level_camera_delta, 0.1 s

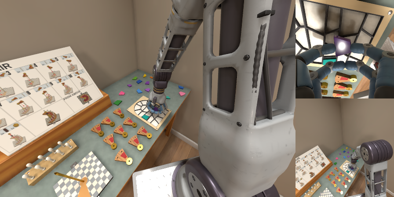R 47 485 384, -7 99 -13, 90 0 -44, 24, tips 19 -23 132, 18 17 131, -18 7 128, -18 -7 128. Base. Head -12 44. Camera 1322, 0 70 72, 100 0 0

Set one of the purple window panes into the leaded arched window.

R529505482500526499485t500507497i500490496m500499500r500500500 B500500500 E500500
